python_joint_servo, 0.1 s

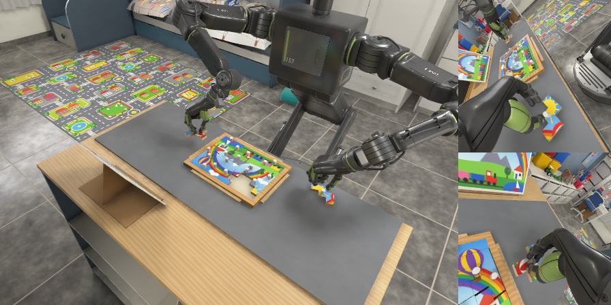R joints 106 28 -122 112 -111 90 -40, 464 -180 82, 0 -1 -100, 57 -82 1, 6, tips 15 35 124, 24 55 125, 7 56 125, -10 40 63, -22 39 58. L joints 86 73 -100 104 121 -58 -68, 398 279 63, 0 0 -100, -7 100 0, 23, tips 15 -28 125, 24 -65 126, 7 -66 125, -10 -40 66, -21 -39 59. Torso joints 304. Base. Camera 1093 455 732, -60 -47 -65, -63 78 3
right.servo_j([1.849, 0.488, -2.131, 1.946, -1.933, 1.579, -0.699])
right.gripper.move(0.006)
right.move_thumb(0.015, 0.035, 0.124)
right.move_index(0.024, 0.055, 0.125)
right.move_middle(0.007, 0.056, 0.125)
right.move_ring(-0.010, 0.040, 0.063)
right.move_little(-0.022, 0.039, 0.058)
left.servo_j([1.495, 1.268, -1.750, 1.812, 2.103, -1.008, -1.192])
left.gripper.move(0.023)
left.move_thumb(0.015, -0.028, 0.125)
left.move_index(0.024, -0.065, 0.126)
left.move_middle(0.007, -0.066, 0.125)
left.move_ring(-0.010, -0.040, 0.066)
left.move_little(-0.021, -0.039, 0.059)
torso.move(0.304)
base.move(0.000, 0.000, 0.000)

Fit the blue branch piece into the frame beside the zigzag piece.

right.servo_j([1.854, 0.430, -2.128, 1.957, -2.057, 1.425, -0.929])
right.gripper.move(0.002)
right.move_thumb(0.015, 0.037, 0.124)
right.move_index(0.024, 0.054, 0.125)
right.move_ring(-0.010, 0.040, 0.064)
right.move_little(-0.021, 0.039, 0.058)
left.servo_j([1.488, 1.284, -1.750, 1.800, 2.110, -1.022, -1.219])
left.move_thumb(0.015, -0.027, 0.124)
left.move_index(0.024, -0.066, 0.126)
left.move_ring(-0.010, -0.040, 0.065)
left.move_little(-0.022, -0.039, 0.059)
